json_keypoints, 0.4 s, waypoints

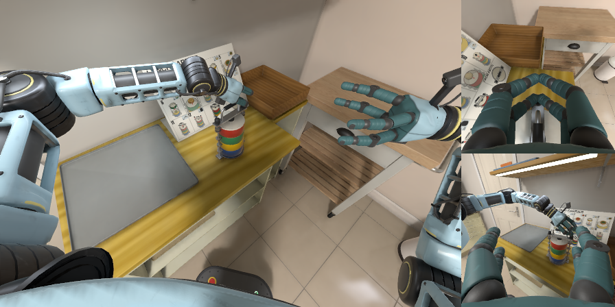R 440 -155 354, 12 99 -7, 99 -13 -3, 112, tips 19 -66 131, 19 66 131, -19 66 131, -19 -66 131. L 650 69 228, 67 -46 -59, -57 -82 0, 0, tips 19 7 130, 19 -5 129, -19 -6 129, -19 6 129. Base. Camera 128 14 565, 61 12 -78, 20 -98 0
{"right": {"points": [425.4, -274.0, 362.2, 374.9, -146.9, 355.9, 505.5, -163.5, 351.8], "thumb": [18.6, -65.8, 131.2], "index": [18.6, 65.7, 131.2], "middle": [-18.6, 65.7, 131.2], "ring": [-18.6, -65.7, 131.2]}, "left": {"points": [569.7, 124.9, 298.1, 643.8, 61.2, 227.7, 655.2, 77.7, 227.7], "thumb": [18.6, 6.8, 129.5], "index": [18.6, -4.9, 129.3], "middle": [-18.6, -6.0, 128.6], "ring": [-18.6, 6.0, 128.5]}, "base": [0.0, 0.0, 0.000]}

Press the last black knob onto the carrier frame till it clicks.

{"right": {"points": [424.8, -274.2, 362.4, 374.3, -147.2, 356.0, 504.9, -163.7, 352.1]}, "left": {"points": [568.9, 124.9, 282.5, 641.9, 59.8, 212.0, 655.5, 79.4, 212.0], "thumb": [18.6, 10.1, 131.5], "index": [18.6, -10.0, 131.3], "middle": [-18.6, -10.5, 131.1], "ring": [-18.6, 10.6, 131.1]}, "base": [-0.1, 0.2, 0.000]}
